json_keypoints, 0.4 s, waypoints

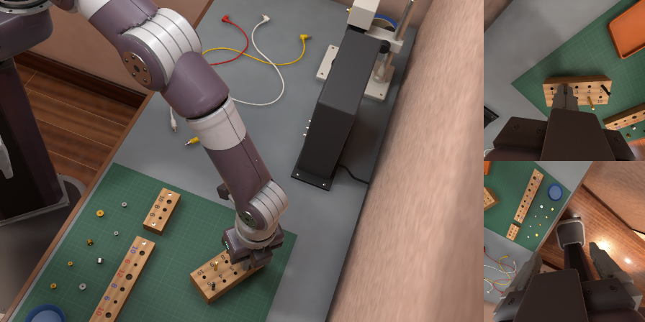R 348 40 315, 0 0 -100, 0 -100 0, 94. L 521 426 60, 0 0 -100, 0 -100 0, 5. Camera 847 184 1022, -46 28 -84, 39 92 9
{"right": {"points": [348.1, 40.1, 435.3, 347.8, 96.9, 315.2, 347.9, -17.1, 315.4]}, "left": {"points": [520.9, 425.8, 179.9, 520.5, 413.1, 59.9, 520.5, 438.0, 59.8]}}

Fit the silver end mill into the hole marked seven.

{"right": {"points": [347.8, 39.9, 435.4, 347.7, 96.7, 315.3, 347.8, -17.3, 315.5]}, "left": {"points": [520.5, 425.7, 201.8, 520.0, 415.1, 81.9, 520.0, 435.2, 81.8]}}
